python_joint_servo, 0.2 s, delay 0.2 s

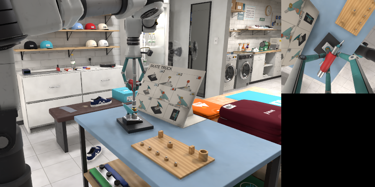R joints 103 -7 -112 55 -66 78 54, 554 192 192, 0 0 -100, -100 -7 0, 16, tips 0 -14 200, 13 7 199, -13 8 199. Torso joints 445. Base. Camera 28 -695 437, 52 82 -25, 84 -54 0
arm.servo_j([1.794, -0.127, -1.959, 0.966, -1.151, 1.367, 0.936])
arm.gripper.move(0.016)
arm.move_thumb(0.000, -0.014, 0.200)
arm.move_index(0.013, 0.007, 0.199)
arm.move_middle(-0.013, 0.008, 0.199)
torso.move(0.445)
base.move(0.000, 0.000, 0.000)

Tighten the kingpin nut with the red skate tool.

arm.servo_j([1.759, -0.120, -1.889, 0.960, -1.235, 1.405, -0.091])
arm.gripper.move(0.001)
arm.move_thumb(0.000, -0.006, 0.197)
arm.move_index(0.005, 0.002, 0.196)
arm.move_middle(-0.006, 0.001, 0.196)
